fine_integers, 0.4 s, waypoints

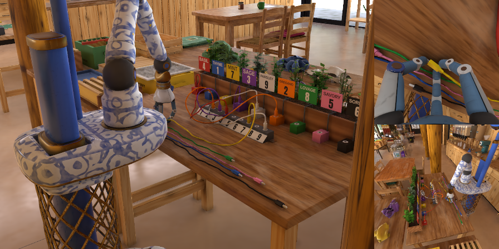R 351 214 836, 0 4 -100, 12 -99 -4, 22, tips 0 -30 146, 12 7 147, -12 7 147. Base. Camera -519 -1250 1505, 52 77 -38, 82 -57 -4
35078,21396,83568,-31000,-1915,37,2245,0,-3021,14615,1209,691,14698,-1177,667,14714,0,0,0

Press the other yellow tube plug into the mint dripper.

35066,21336,83427,-29365,-1817,292,651,0,-2840,14708,1066,718,14561,-743,544,14605,2,-8,-1
